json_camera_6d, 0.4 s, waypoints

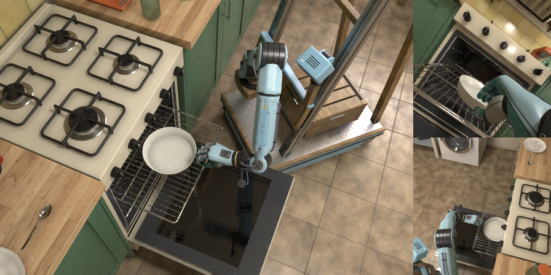R -15 98 1571, -60 27 76, -75 -53 -40, 18, tips 16 30 124, 22 63 125, 4 63 125, -12 64 122, -27 69 109. Camera 2012, 1 -51 -86
{"arm": {"position": [-0.015, 0.098, 1.571], "rotation": [-0.288, 0.805, -0.518, -0.749, -0.527, -0.402], "gripper": 0.018, "thumb": [0.016, 0.030, 0.124], "index": [0.022, 0.063, 0.125], "middle": [0.004, 0.063, 0.125], "ring": [-0.012, 0.064, 0.122], "little": [-0.027, 0.069, 0.109]}}

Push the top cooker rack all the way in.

{"arm": {"position": [0.044, 0.145, 1.601], "rotation": [-0.312, 0.816, -0.487, -0.832, -0.482, -0.275], "gripper": 0.018, "thumb": [0.016, 0.031, 0.124], "index": [0.021, 0.063, 0.125], "middle": [0.004, 0.063, 0.125], "ring": [-0.012, 0.064, 0.122], "little": [-0.027, 0.067, 0.109]}}
